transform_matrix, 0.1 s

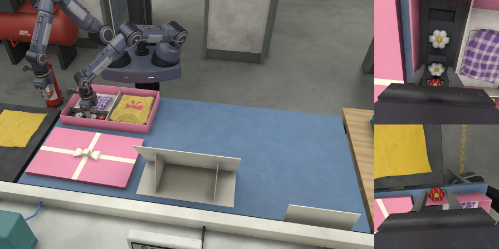R 353 -458 132, 0 0 -100, -98 20 0, 49. L 426 -242 48, 0 0 -100, -98 19 0, 55. Base. Camera 1746 210 1213, -73 3 -69, 3 100 0
right matrix: -0.195 -0.981 -0.002 0.353 -0.981 0.195 0.000 -0.458 0.001 0.002 -1.000 0.132; gripper: 0.049
left matrix: -0.193 -0.981 0.000 0.426 -0.981 0.193 -0.002 -0.242 0.002 0.000 -1.000 0.048; gripper: 0.055
base: 0.000 0.000 0.000

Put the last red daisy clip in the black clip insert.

right matrix: -0.195 -0.981 -0.002 0.353 -0.981 0.195 0.000 -0.458 0.001 0.001 -1.000 0.132; gripper: 0.044
left matrix: -0.198 -0.980 -0.001 0.425 -0.980 0.198 -0.002 -0.240 0.002 0.001 -1.000 0.080
